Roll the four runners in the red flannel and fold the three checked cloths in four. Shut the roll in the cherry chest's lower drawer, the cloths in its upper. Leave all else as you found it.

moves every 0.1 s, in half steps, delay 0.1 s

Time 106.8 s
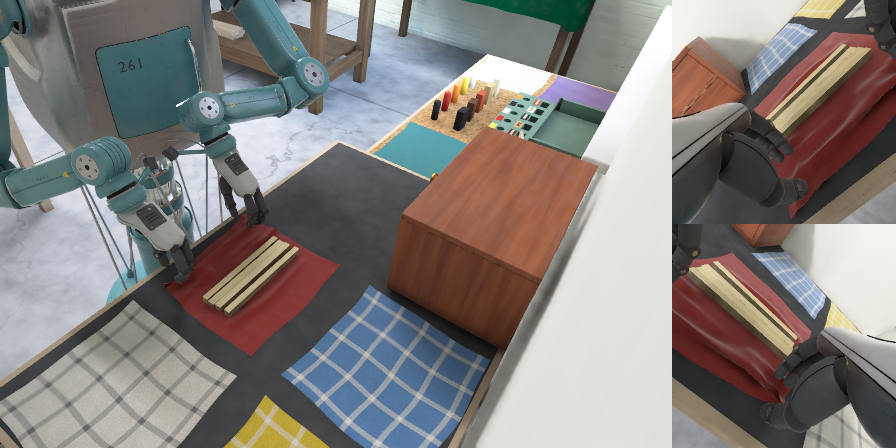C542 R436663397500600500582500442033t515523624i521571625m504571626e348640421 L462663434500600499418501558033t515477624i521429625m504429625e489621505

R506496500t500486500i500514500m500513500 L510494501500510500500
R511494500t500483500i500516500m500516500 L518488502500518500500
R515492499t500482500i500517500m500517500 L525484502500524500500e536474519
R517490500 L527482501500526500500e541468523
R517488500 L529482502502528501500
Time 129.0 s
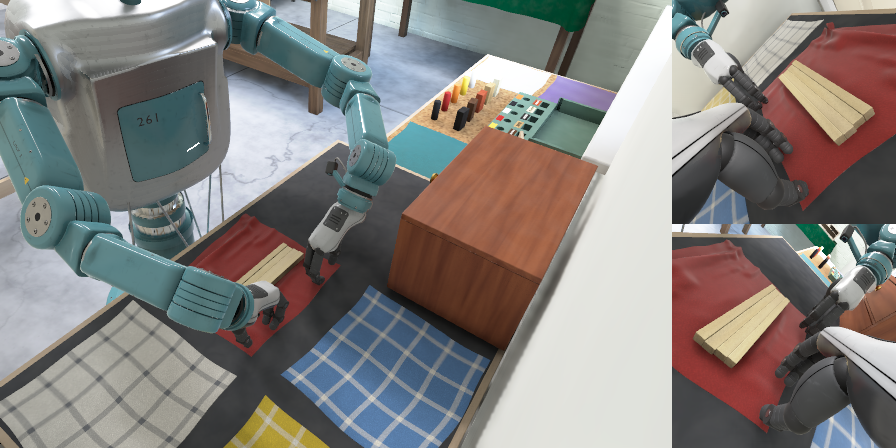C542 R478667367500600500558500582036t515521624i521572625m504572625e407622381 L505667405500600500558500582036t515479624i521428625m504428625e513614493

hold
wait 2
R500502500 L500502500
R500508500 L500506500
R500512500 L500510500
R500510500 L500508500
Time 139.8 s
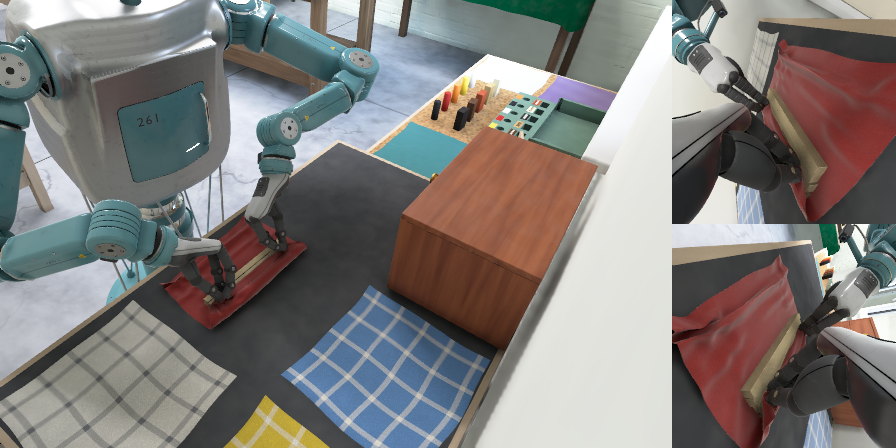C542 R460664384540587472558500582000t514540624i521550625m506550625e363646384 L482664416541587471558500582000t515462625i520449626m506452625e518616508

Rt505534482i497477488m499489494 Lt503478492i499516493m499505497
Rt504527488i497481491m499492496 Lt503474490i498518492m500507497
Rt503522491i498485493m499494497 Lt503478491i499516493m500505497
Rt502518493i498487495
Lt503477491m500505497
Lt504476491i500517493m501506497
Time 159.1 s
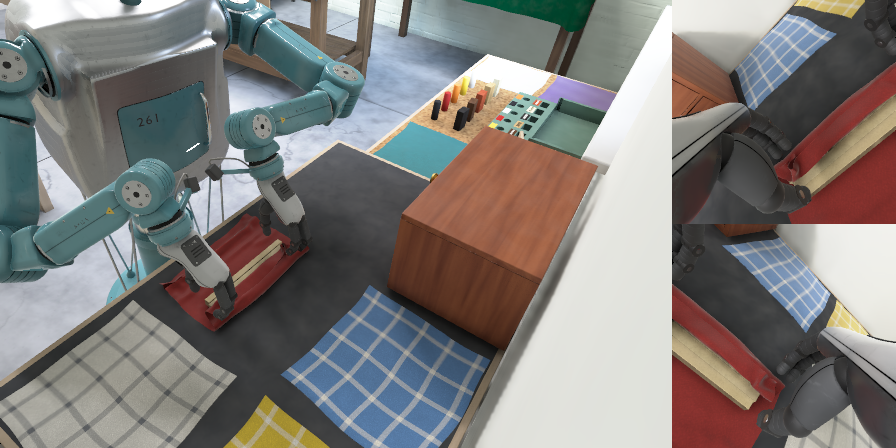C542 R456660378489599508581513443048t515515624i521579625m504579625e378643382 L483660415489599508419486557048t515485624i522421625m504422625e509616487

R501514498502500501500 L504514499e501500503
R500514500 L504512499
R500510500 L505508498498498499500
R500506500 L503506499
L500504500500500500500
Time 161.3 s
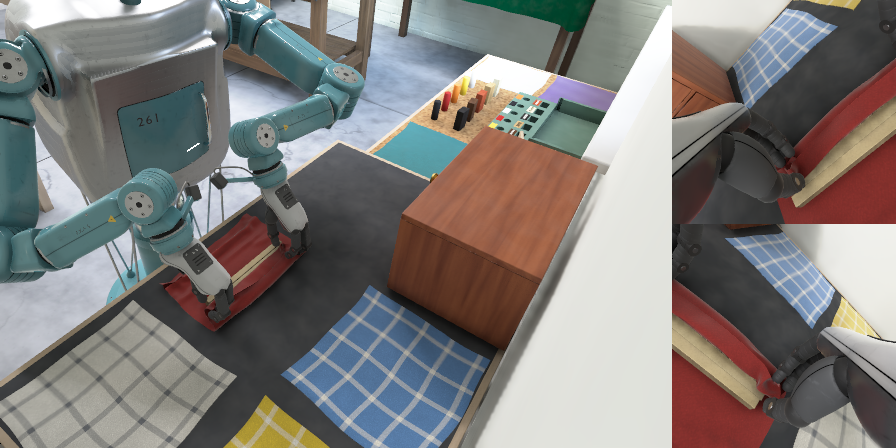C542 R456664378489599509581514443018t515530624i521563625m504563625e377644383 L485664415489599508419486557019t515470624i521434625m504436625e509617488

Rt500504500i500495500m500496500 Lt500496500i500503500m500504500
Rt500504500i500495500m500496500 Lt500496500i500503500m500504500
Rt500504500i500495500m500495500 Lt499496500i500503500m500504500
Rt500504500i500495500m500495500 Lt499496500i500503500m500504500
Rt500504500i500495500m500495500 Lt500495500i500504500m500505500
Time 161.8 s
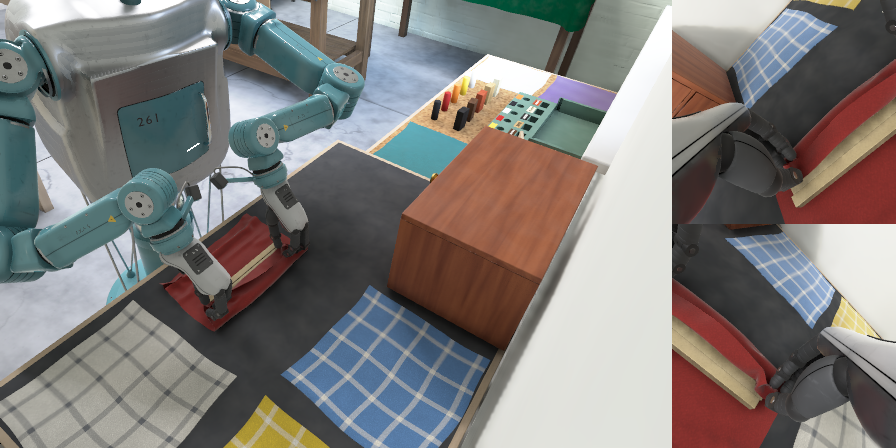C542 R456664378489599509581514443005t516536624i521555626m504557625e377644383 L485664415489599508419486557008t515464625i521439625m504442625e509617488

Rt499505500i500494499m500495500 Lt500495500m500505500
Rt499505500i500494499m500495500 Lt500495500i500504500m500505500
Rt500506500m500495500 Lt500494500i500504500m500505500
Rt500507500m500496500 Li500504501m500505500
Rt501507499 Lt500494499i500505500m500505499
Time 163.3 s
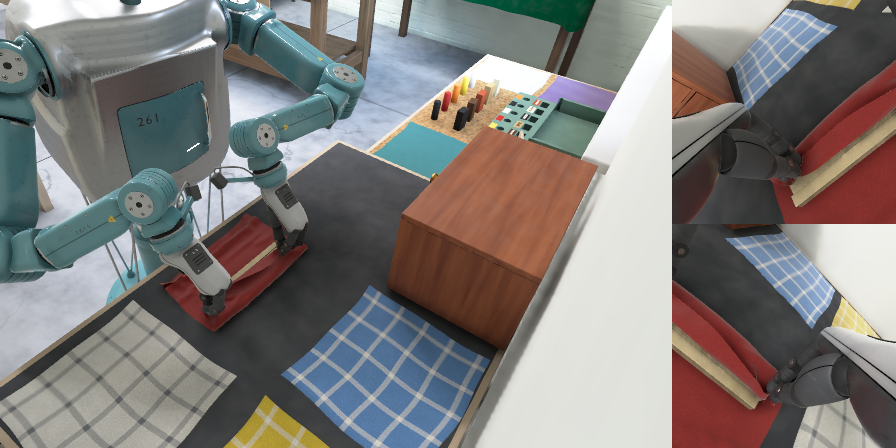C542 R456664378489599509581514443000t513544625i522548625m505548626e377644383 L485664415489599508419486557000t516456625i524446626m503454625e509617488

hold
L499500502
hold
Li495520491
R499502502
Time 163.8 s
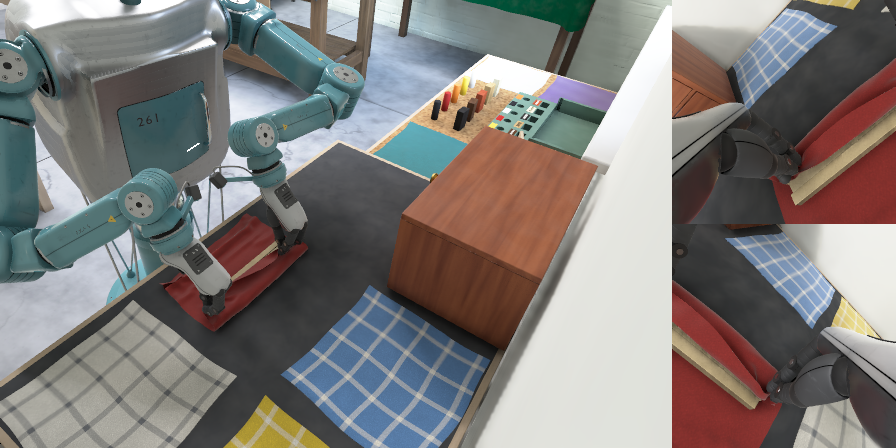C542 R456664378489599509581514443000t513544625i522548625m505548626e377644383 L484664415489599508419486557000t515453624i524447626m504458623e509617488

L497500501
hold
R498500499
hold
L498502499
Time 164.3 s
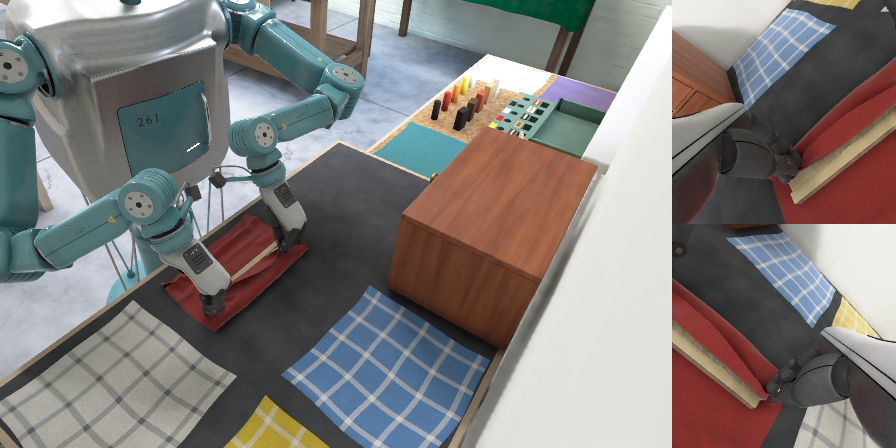C542 R456664378489599509581514443000t513544625i522548625m505548626e376645383 L484664415489599508419486557000t515453624i523447626m504458623e509617488

L497502501
hold
hold
hold
R499498502497500497500 L499498502497500497500
R497496503496500494500 L499498504496500494500
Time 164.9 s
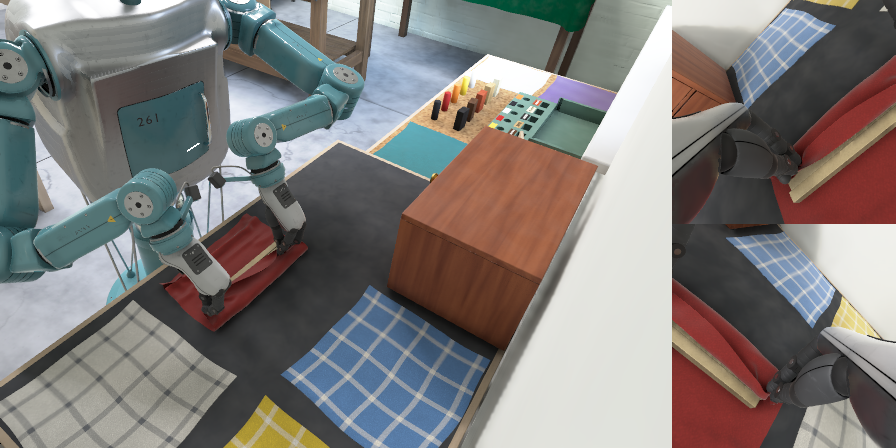C542 R456664378489599509581514443000t513544625i522548625m505548626e376645383 L484664415489599508419486557000t515453624i523447626m504458623e509617488

R493496502493500489500 L496496505493500489500
R493492502488500485500 L495492507488500485500
R490492503487500483500 L495490509487500483500
R492492506488500481500 L495492509488500481500
R492492504488500481500 L495494509488500481500
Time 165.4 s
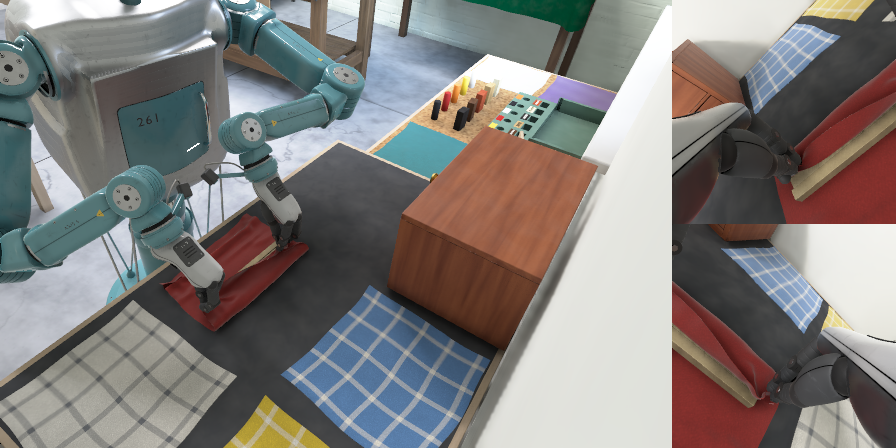C542 R455662378499600500582501442000t513544625i522548625m505548626e370646384 L483662417499600500418500558000t515453624i523447626m504458623e509617488

R490494503488500481500 L495494509488500481500
R490498505488500481500 L494498511488500481500e498498495
R490502505485500482500 L492500510488500481500e496498494
R490504505485502482500 L492502510487500483500e494504494
R489504507488500481500 L490504511487500483500e492508493
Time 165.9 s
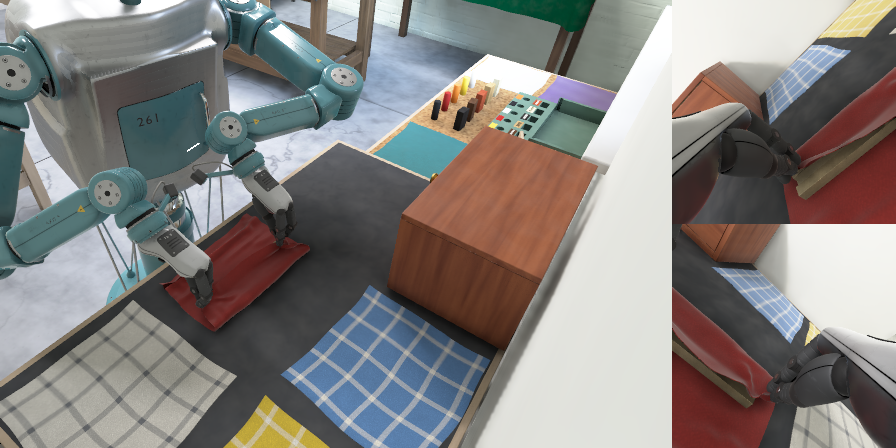C542 R453661379517598488580480444000t513544625i522548625m505548626e359649387 L482661419517598488420521557000t515453624i523447626m504458623e509617488

R489504507488500481500 L490504511488500481500
R488502504489500483500 L492504510489498483500
R492502506492500487500 L495504509492500487500
R495502502494500492500 L496502505494500492500
R497502501
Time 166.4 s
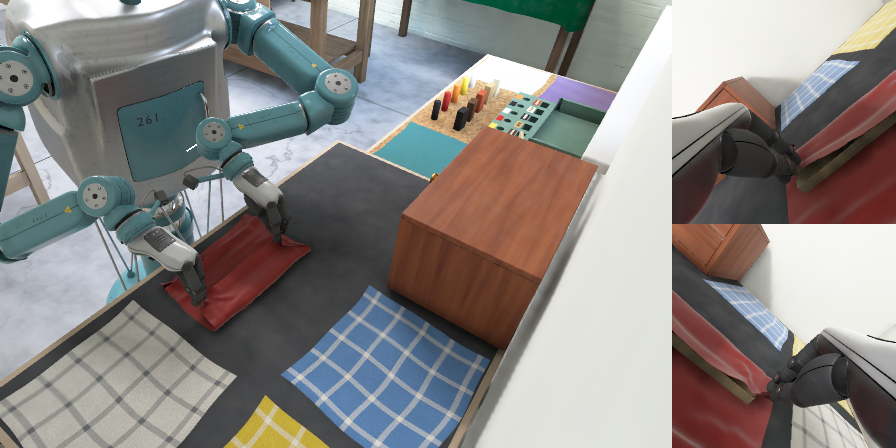C542 R451662380532592478575462447000t513544625i522548625m505548626e349651392 L481662421531592478425538553000t514453624i523447626m504458623e507619486

R500502500498500499500 L500502500499500497500
hold
hold
hold
hold
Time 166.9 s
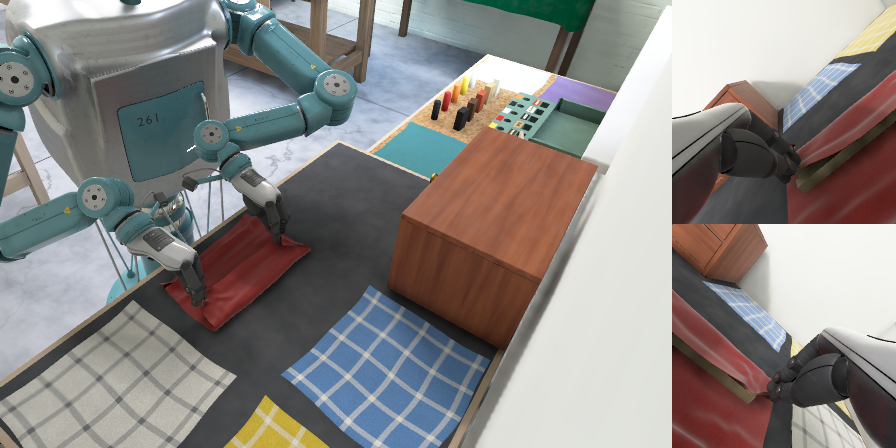C542 R451662380533591477575460447000t513544625i522548625m505548626e348651393 L481662421534591476426541553000t515453624i523447626m504458623e506620486

hold
Lt504475488m501504498
hold
hold
hold
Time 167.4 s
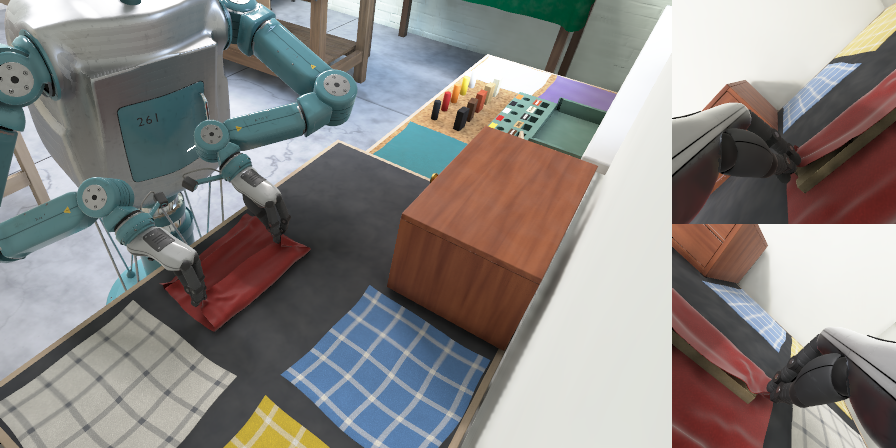C542 R451662380533592477575460447000t513544625i522548625m505548626e348651393 L481662421534591476426541553000t514451624i523447626m504457623e506620486

hold
hold
hold
hold
hold
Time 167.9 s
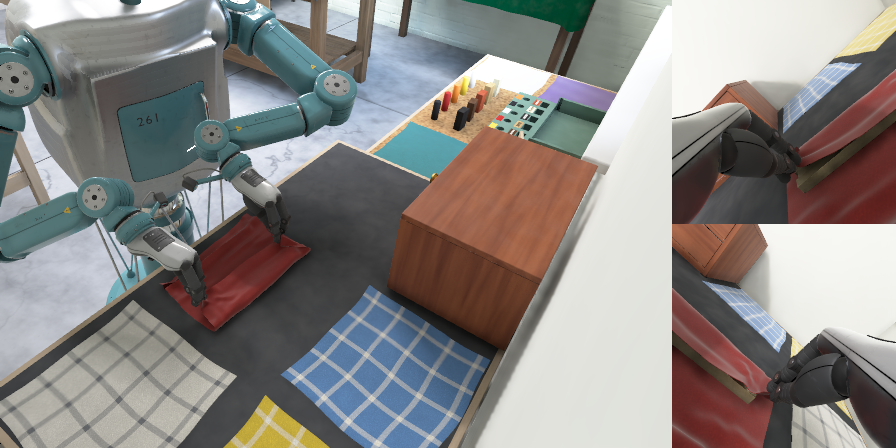C542 R451662380533592477575460447000t513544625i522548625m505548626e348651393 L481662421534591476426541553000t514450624i523447626m504457623e506620486

hold
hold
hold
hold
hold
hold
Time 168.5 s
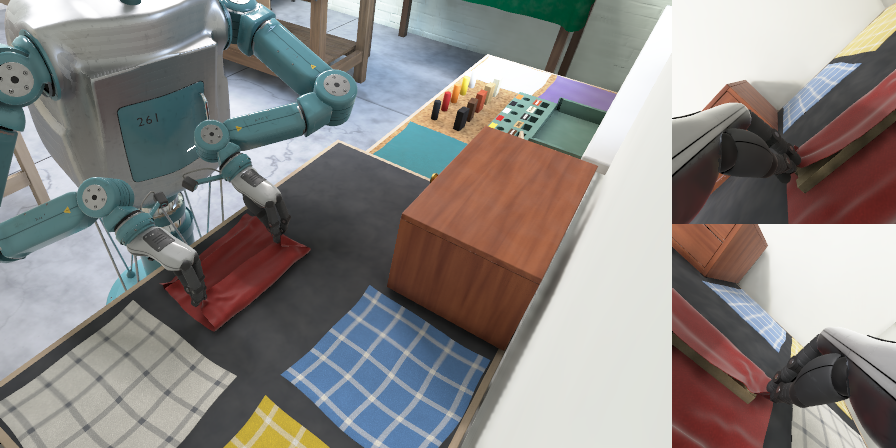C542 R451662380533592477575460447000t513544625i522548625m505548626e348651393 L481662421534591476426541553000t514450624i523447626m504458623e506620486

hold
hold
hold
hold
hold
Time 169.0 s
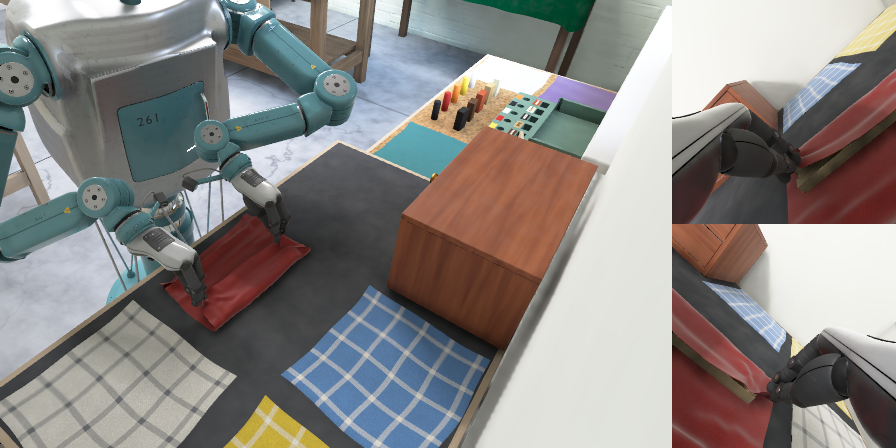C542 R451662380533592477575460447000t513544625i522548625m505548626e348651393 L481662421534591476426541553000t514450624i523447626m504458623e506620486

hold
hold
hold
hold
hold
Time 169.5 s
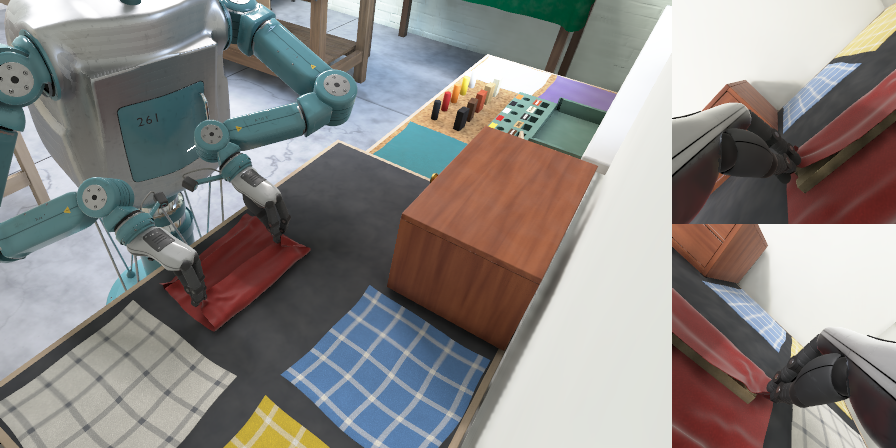C542 R451662380533592477575460447000t513544625i522548625m505548626e348651393 L481662421534591476426541553000t514450624i523447626m504458623e506620486

hold
hold
hold
hold
hold
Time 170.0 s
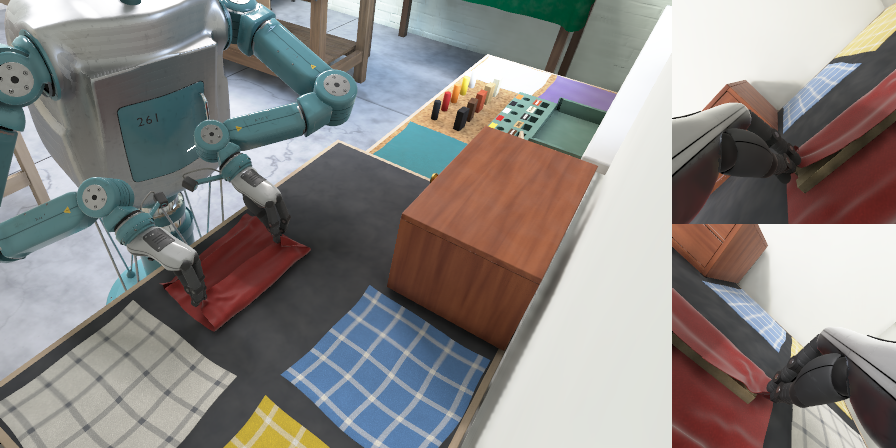C542 R451662380533592477575460447000t513544625i522548625m505548626e348651393 L481662421534591476426541553000t514450624i523447626m504458623e506620486

hold
hold
hold
hold
hold
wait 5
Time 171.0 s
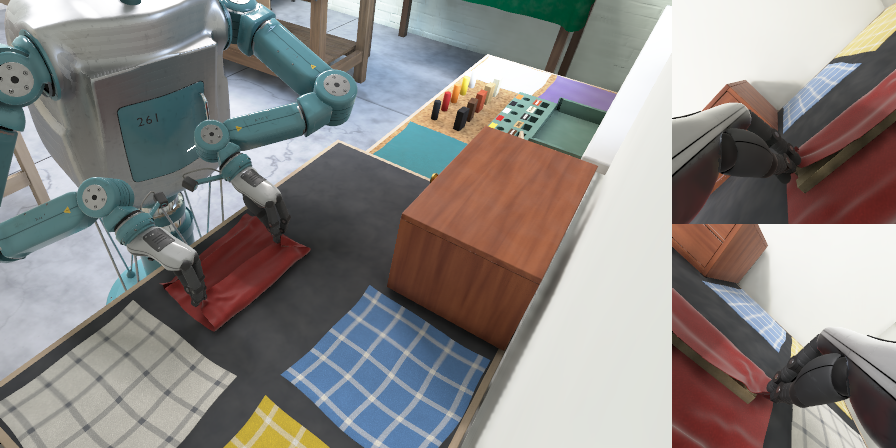C542 R451662380533592477575460447000t513544625i522548625m505548626e348651393 L481662421534591476426541553000t514450624i523447626m504458623e506620486

hold
hold
hold
hold
hold
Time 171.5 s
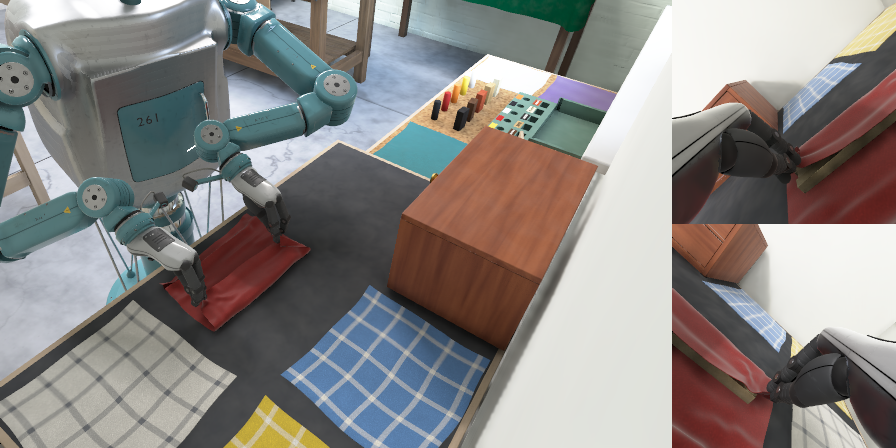C542 R451662380533592477575460447000t513544625i522548625m505548626e348651393 L481662421534591476426541553000t514450624i523447626m504458623e506620486

hold
R497502501 L499502502499500502500
R497504501502500501500 L499504504501500503500
R497506503 L498504506
R495506502501500503500 L496504505501500503500
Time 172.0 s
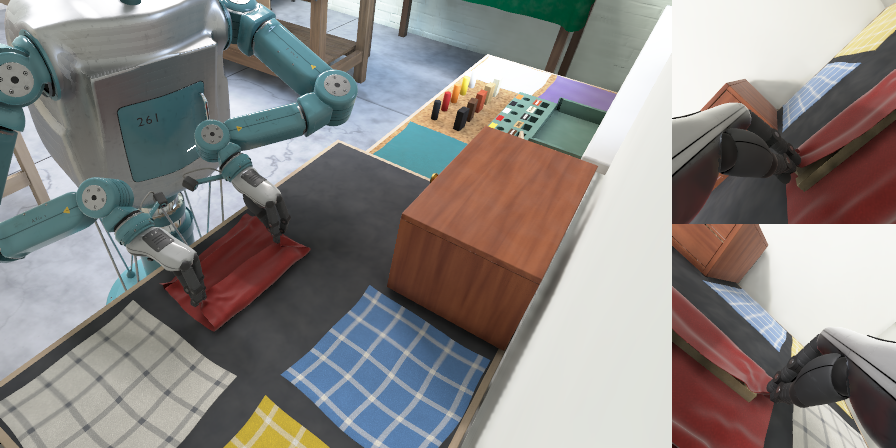C542 R450662380533592477575460447000t513544625i522548625m505548626e347651393 L480662422533592477425540553000t514450624i523447626m504458623e507620486

R495506502501500503500 L496506505
R497506501 L499506504501500503500
R497506501501500503500 L499506504
R497504501 L499504504502500501500
R497502501502500501500
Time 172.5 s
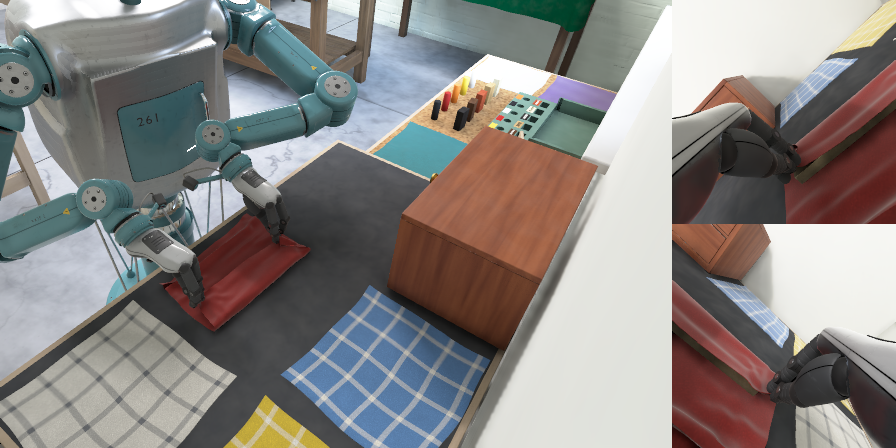C542 R449664381531593478576462447000t513544625i522548625m505548626e347651393 L480664423531592478424538553000t514450624i523447626m504458623e507621487

R497502501
hold
hold
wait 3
Rt505524490i497485493m500492495 Lt504480490i496517492m501501498
Rt503508496i499498498m499503498 Lt502497497i497505497m500492501
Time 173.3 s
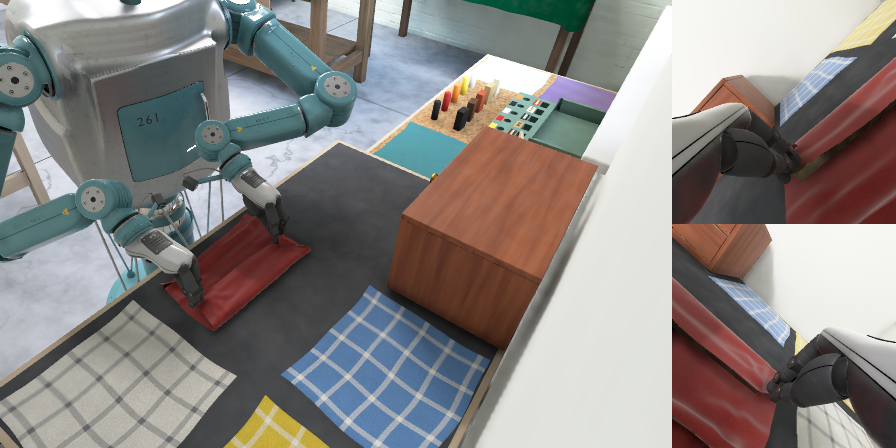C542 R449664381531593479576463446000t513544625i522548625m505548626e346651393 L480664423531593478424538553000t514450624i523447626m504458623e507621487

Rt502489499i500512500m499513500 Lt501514500i499492499m499480503
Rt502482500i499518500m499515500 Lt501521501i498487499m500478503
Rt503479500i499519500m500511500 Lt501528502i498487499m500481503
Rt501488500i499511500m500509500 Lm501490501
Rt500496500i500503500m500505500 Lt500507500i500497500
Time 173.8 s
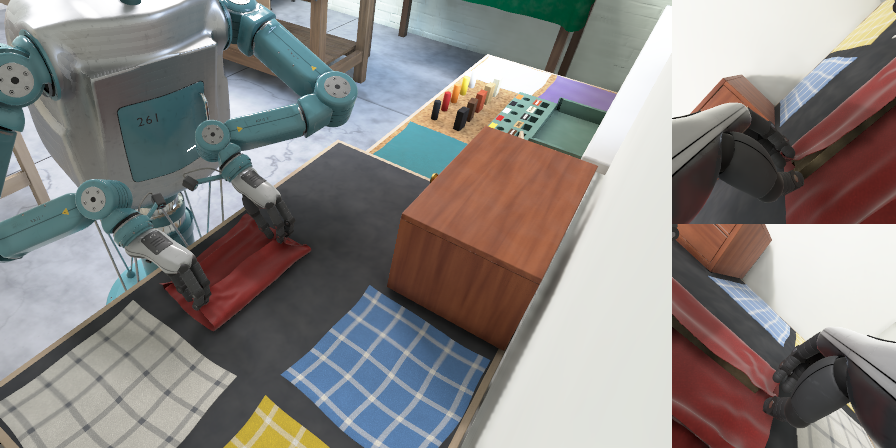C542 R449664381531593479576463446023t515527624i521567625m504563625e346651393 L480664423531593478424538553022t515472624i521433625m504436625e507621487

Lt500499500i500501500
Rt500501500 Lm500499500
Rt500501500 Li500501500
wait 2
R497498501 L497498501
R495496502 L494496504
R492494504 L491494507
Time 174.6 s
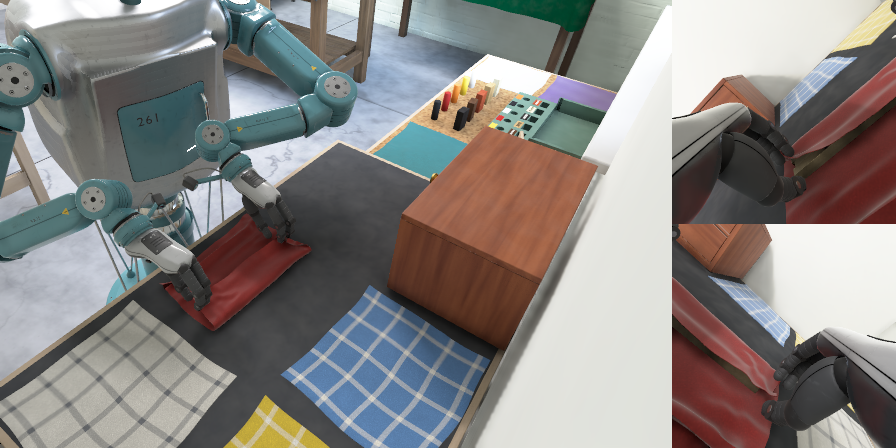C542 R449664381531593479576463446026t515526624i521568625m504567625e346651393 L480664423531593478424538553026t515474624i521433625m504433625e507621487

R490494505 L491494507
R490490505501498503500 L493492508503502503500
R491486501505496510500 L495486507507504509500
R496480499509492516500 L501480504512508515500e517478512
R501478498512488521500 L503478503515510518500e522472516
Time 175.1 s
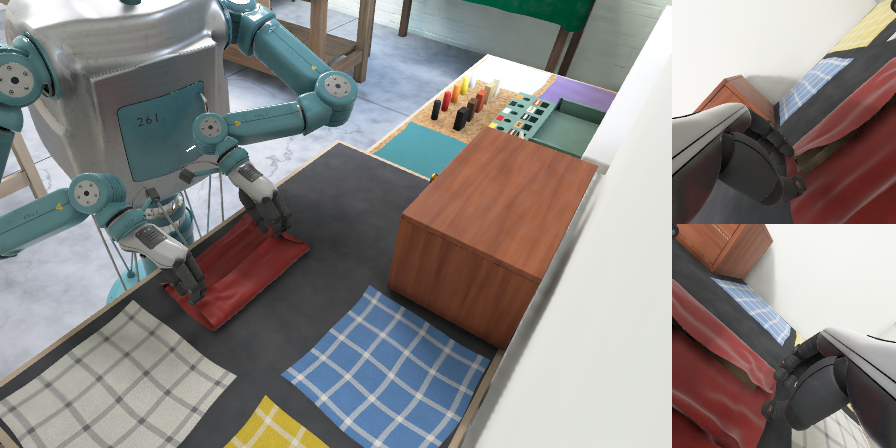C542 R446662382528594481578466447026t515526624i521568625m504567625e345649391 L477662425528594480424534555026t515474624i521433625m504433625e507621487

R501476496515488524500 L504476501518512521500
R499474496514488526500 L504476501519514524500
R501474496514486526500 L502476501519514524500
R501476496515486524500 L502476501518512521500
R501480498512490519500 L503482499514510515500
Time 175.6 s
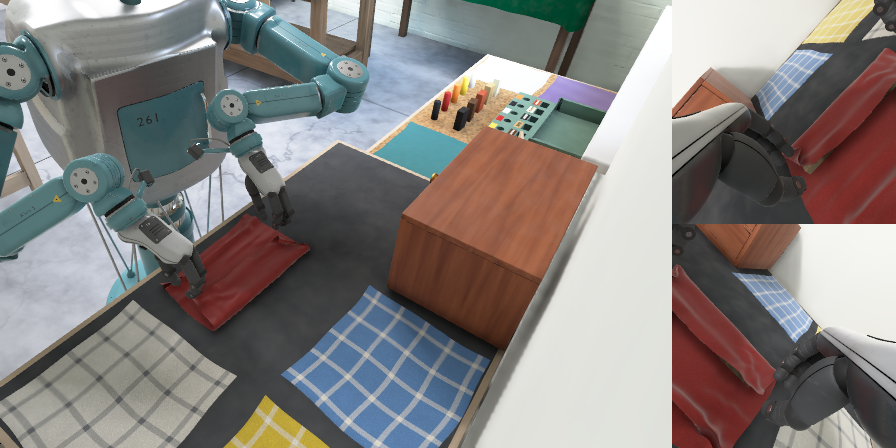C542 R446656382508599494588490454026t515526624i521568625m504567625e356642381 L477656426508600494427510568026t515474624i521433625m504433625e512615492

L502490501507506509500
hold
hold
hold
hold
hold
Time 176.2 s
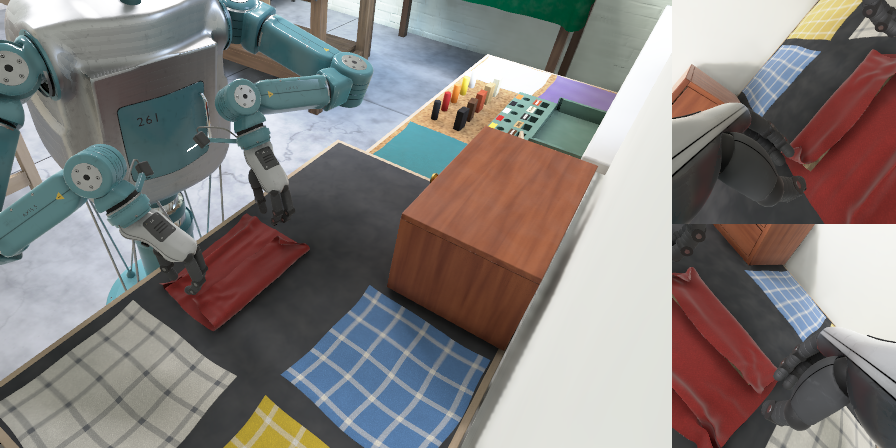C542 R445653382500600500590500457026t515526624i521568625m504567625e360640379 L477653427500600500430500571026t515474624i521433625m504433625e514613494

B497500500
B486500500
B471500500
B458500499
B453500499
B457500499
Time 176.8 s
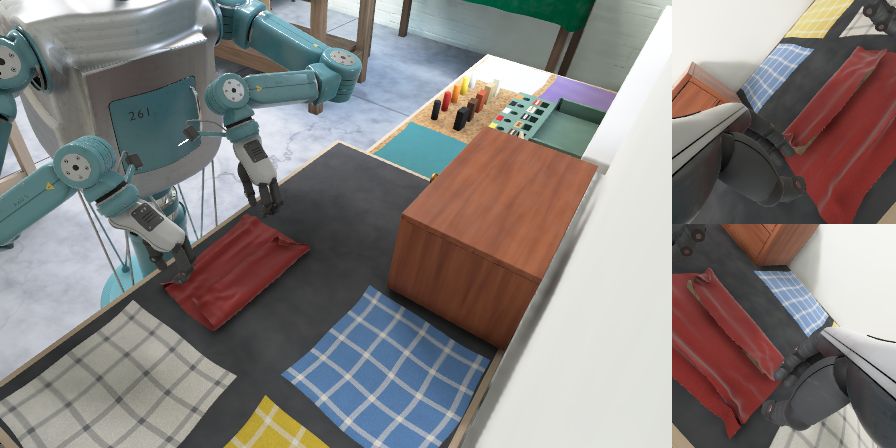C542 R437653389500600500590500457026t515526624i521568625m504567625e352640386 L469653434500600500430500571026t515474624i521433625m504433625e506613501

B468500500
B485500500
hold
hold
R501500498
